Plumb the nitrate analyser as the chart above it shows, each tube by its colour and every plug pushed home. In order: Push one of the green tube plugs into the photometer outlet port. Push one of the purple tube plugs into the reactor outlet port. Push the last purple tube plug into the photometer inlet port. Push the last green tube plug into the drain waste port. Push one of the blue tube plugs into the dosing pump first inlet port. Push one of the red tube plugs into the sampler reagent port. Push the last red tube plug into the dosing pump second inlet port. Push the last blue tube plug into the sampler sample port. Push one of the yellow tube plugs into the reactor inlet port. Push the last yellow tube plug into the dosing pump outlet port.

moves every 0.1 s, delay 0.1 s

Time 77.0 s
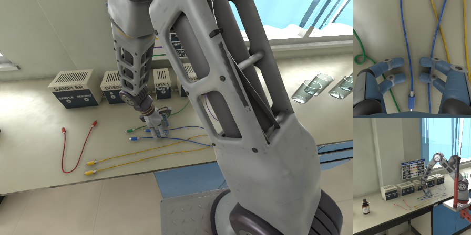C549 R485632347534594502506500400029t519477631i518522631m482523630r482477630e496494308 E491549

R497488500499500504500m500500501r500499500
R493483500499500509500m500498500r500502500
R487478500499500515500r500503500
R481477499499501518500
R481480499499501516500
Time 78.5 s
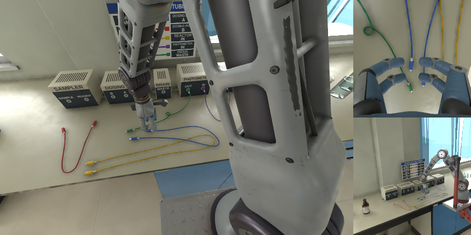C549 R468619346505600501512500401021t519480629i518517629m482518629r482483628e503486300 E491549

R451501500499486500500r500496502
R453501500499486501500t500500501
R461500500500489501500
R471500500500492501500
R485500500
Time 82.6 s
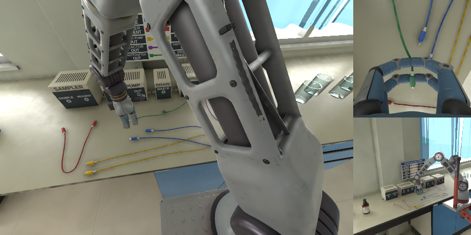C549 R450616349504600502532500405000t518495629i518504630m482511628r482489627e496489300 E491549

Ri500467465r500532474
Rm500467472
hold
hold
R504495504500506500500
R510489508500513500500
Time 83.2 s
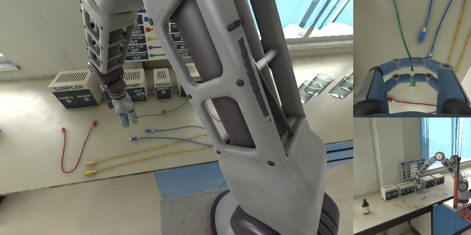C549 R450615349505600502529500404000t518495629i518504630m482511628r482489627e497489300 E491549

R515485512500521500500
R518486515500526500500
R522490517500529499500
R523495518500530499500
R522499518500530499500
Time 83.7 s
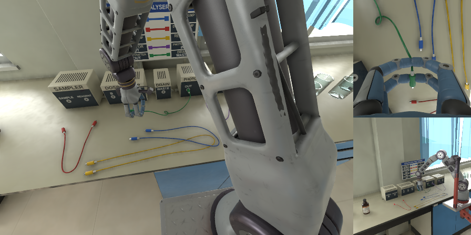C549 R460609357505600499483500401000t518495629i518504630m482511628r482489627e503487302 E491549

R522502518501530499500
R522504517501530499500
R523505517500530500500
R523505518500531500500
R523505518500531499500
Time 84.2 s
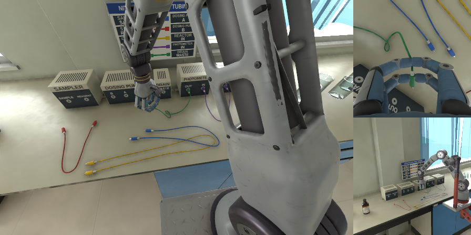C549 R472611366504600496433500426000t518495629i518504630m482511628r482489627e509488308 E491549

R522505518500530499500
R522506519501530500500
R521508523501530500500
R519512527500528499500
R513516530500522499500
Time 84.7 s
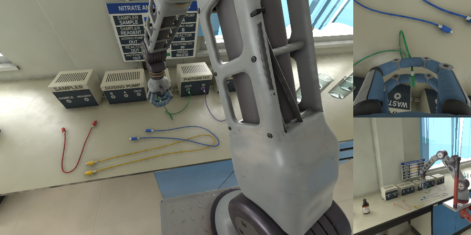C549 R484615378502600495404500471000t518495629i518504630m482511628r482489627e514492316 E491549

R507517530501514500500
R502516527501507500500
R499513521
R498508512
hold
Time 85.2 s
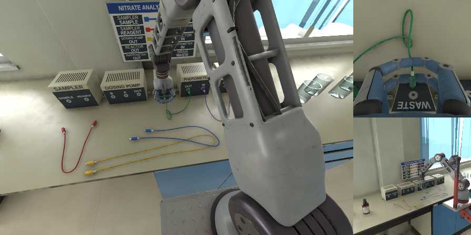C549 R485622390501600495401500485000t518495629i518504630m482511628r482489627e513500326 E491549

hold
hold
R499500503
R498500507
R498500510
R498500510
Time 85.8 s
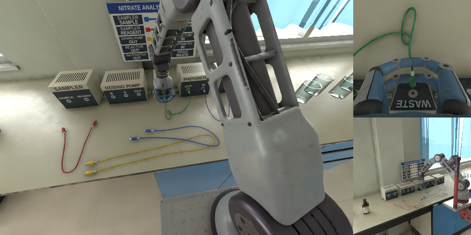C549 R485622392501600495401501484000t518495629i518504630m482511628r482489627e512502327 E491549

R499500508
R499500506
R499500505
R499500505
R499500505
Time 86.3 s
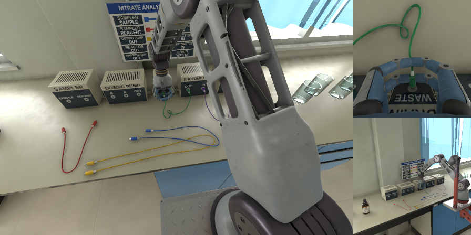C549 R484622395501600495401501484000t518495629i518504630m482511628r482489627e512504329 E491549

R499500507
R499500509
R498499510
R498499511
R498499512
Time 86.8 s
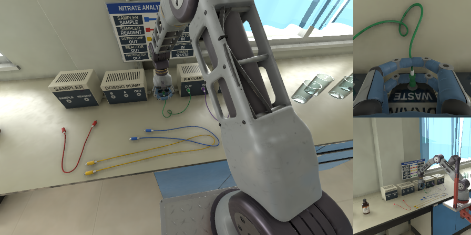C549 R484622398501600495401501484000t518495629i518504630m482511628r482489627e512506330 E491549

R498499510
R498499509500501501500i500467465m500467473r500532475
R498499506t500514487i500476477m500475482r500524484
R499499503t500496498i500499494m500496497r500504498
R500499502t500483502i500518500m500512502r500488503
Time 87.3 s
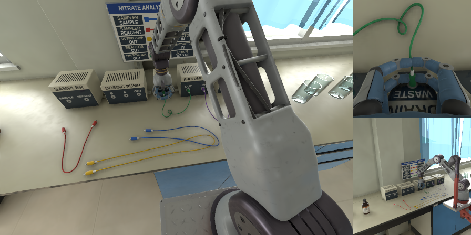C548 R484622398501600495401500485000t518494629i518504630m482511628r482489627e512505330 E491549

R500500501t501480504i500523501m500514502r500485503
R500500500t501484503i500522502m500515502r500485503
Rt500494500i500509500m500507501r500493501
R500500499t500500499i500502500m500501500r500499500
Ri500498500m500499500
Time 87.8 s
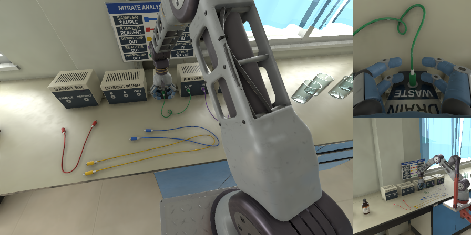C549 R484622398501600495401500485037t518473631i518527630m482526630r482473631e512505330 E491549

hold
hold
R500490496t500502500i500499500m500498500r500502500
R501479492500499500500i500499500
R501468487500498500500t500506497i500490496m500490496r500511496
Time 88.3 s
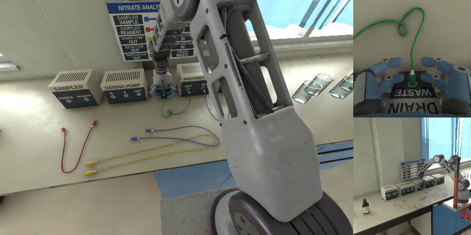C549 R484618396501600495401500485033t518476631i518525630m482524630r482476631e513502328 E491549

R501465482500496500500t500500499i500499500m500499500r500501500
R496467475500487500500t500499500i500500501m500500501r500501500
R492475470500478500500t500508497i500488495m500488495r500512495
R489486469500473500500t500500501i500500501m500500501r500500501
R488494470499472500500t500502500i500497500m500497500r500502500
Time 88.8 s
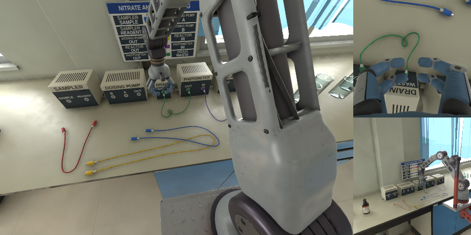C549 R481604383502600496409500458017t518482628i518515627m482515627r482486627e514490315 E491549

R487500471499471500500t500497502i500506503m500506503r500493503
R487501472500471500500
R487501473500470500500
R487502473499470500500
R487502472499471500500
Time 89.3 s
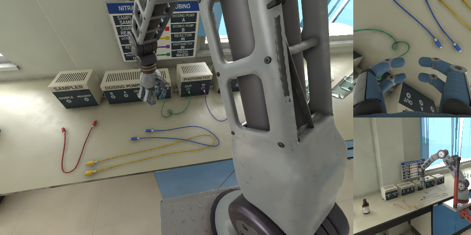C549 R474604368504600498444501417025t518479630i518521630m482520630r482479630e511486306 E491549

R486504471500471500500
R485508470500471501500
R485513469499472501500
R485521471499478500500
R485528474500485500500
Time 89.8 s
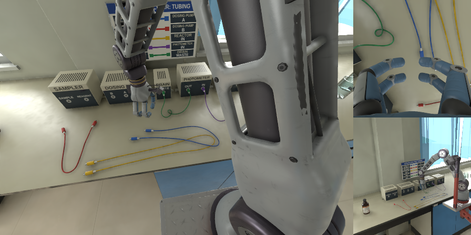C549 R466610353505600500491500400025t518479630i518521630m482521630r482479630e506484299 E491549

R489528481500492500500
R493522488
R496512495
hold
R500500500
